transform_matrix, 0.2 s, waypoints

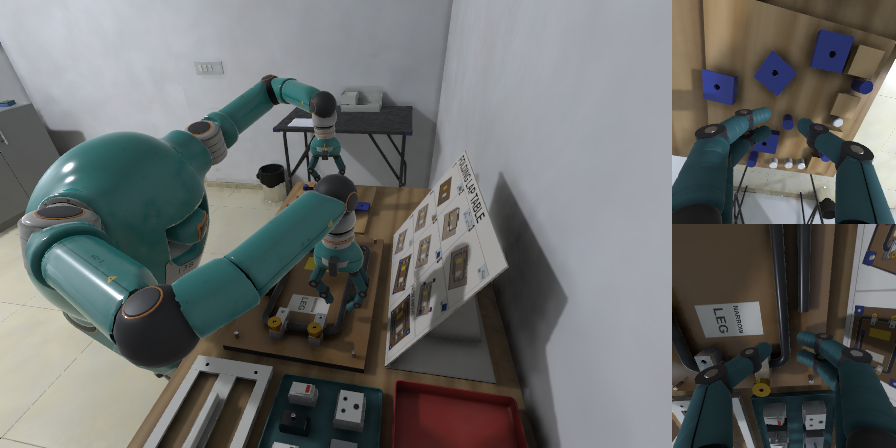R 547 -127 71, 0 1 -100, 100 -3 0, 27, tips 0 -23 145, 12 22 147, -12 22 147. L 424 331 100, 0 0 -100, -99 -14 0, 28, tips 0 23 146, 12 -22 146, -12 -22 146. Base. Camera 647 -591 563, -18 82 -55, 98 19 -4
right matrix: 0.025 1.000 0.002 0.547 1.000 -0.025 0.007 -0.127 0.007 0.002 -1.000 0.071; gripper: 0.027; thumb: 0.000 -0.023 0.145; index: 0.012 0.022 0.147; middle: -0.012 0.022 0.147
left matrix: 0.136 -0.991 0.002 0.424 -0.991 -0.136 0.005 0.331 -0.004 -0.002 -1.000 0.100; gripper: 0.028; thumb: 0.000 0.023 0.146; index: 0.012 -0.022 0.146; middle: -0.012 -0.022 0.146
base: 0.000 0.000 0.000

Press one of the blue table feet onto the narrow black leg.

right matrix: 0.024 1.000 0.000 0.547 1.000 -0.024 0.006 -0.127 0.006 0.000 -1.000 0.070; gripper: 0.028
left matrix: 0.136 -0.991 -0.002 0.411 -0.991 -0.136 0.008 0.360 -0.008 0.001 -1.000 0.086; thumb: 0.000 0.023 0.145; index: 0.012 -0.022 0.147; middle: -0.012 -0.021 0.146
